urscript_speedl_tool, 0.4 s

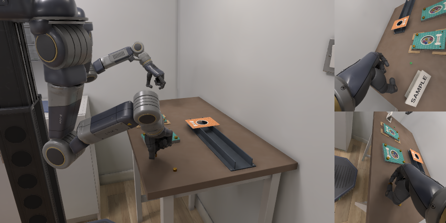R -44 394 652, 1 100 0, 20 0 98, 1, tips 17 35 106, 18 57 108, 7 44 70, -10 40 62, -21 40 56. L -65 314 1207, 1 100 0, -87 1 48, 25, tips 17 -19 106, 16 -74 108, 6 -43 74, -10 -40 66, -22 -39 59. Base. Camera 416, 0 34 94, 100 1 0

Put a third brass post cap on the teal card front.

speedl(in_tool([0.087, 0.190, -0.026, -0.02, 0.00, 0.00]), a=5) # right
rq_move(254) # right
set_thumb([0.000, 0.004, -0.001]) # right
set_index([0.001, -0.002, -0.001]) # right
set_middle([0.000, 0.000, -0.011]) # right
set_ring([0.000, 0.002, -0.010]) # right
set_little([-0.001, 0.000, -0.007]) # right
speedl(in_tool([0.000, 0.001, 0.000, 0.00, 0.00, 0.00]), a=5) # left
rq_move(189) # left
set_thumb([0.000, 0.000, 0.000]) # left
set_index([0.000, 0.000, 0.000]) # left
set_middle([0.000, 0.000, 0.000]) # left
set_ring([0.000, 0.000, 0.000]) # left
set_little([0.000, 0.000, 0.000]) # left
set_base([0.000, 0.000, 0.000])
